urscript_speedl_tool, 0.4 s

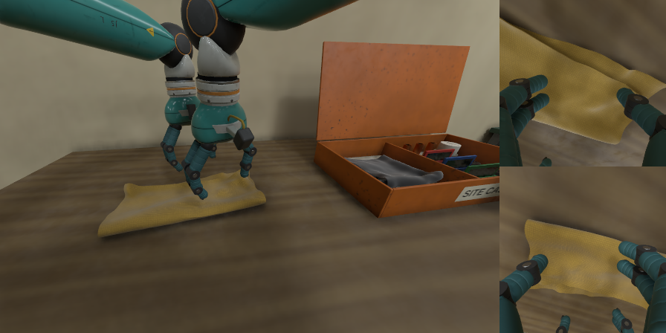R -51 176 280, -4 99 12, -82 4 -58, 79, tips 0 -48 146, 12 47 147, -12 47 147. L -139 184 392, 3 100 -1, 77 -2 64, 77, tips 0 47 145, 12 -46 146, -12 -46 147. Base. Head 0 28. Camera 270, 0 47 88, 100 0 0

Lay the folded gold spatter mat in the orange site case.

speedl(in_tool([-0.051, 0.111, 0.050, 0.00, -0.03, 0.52]), a=5) # right
rq_move(95) # right
set_thumb([0.000, 0.000, 0.000]) # right
set_index([0.000, 0.000, 0.000]) # right
set_middle([0.000, 0.000, 0.000]) # right
speedl(in_tool([0.031, -0.007, 0.033, 0.03, -0.03, 0.46]), a=5) # left
rq_move(97) # left
set_thumb([0.000, 0.000, 0.000]) # left
set_index([0.000, -0.002, 0.000]) # left
set_middle([0.000, 0.000, 0.000]) # left
set_base([0.000, 0.000, 0.000])
set_head([0.00, 0.00])
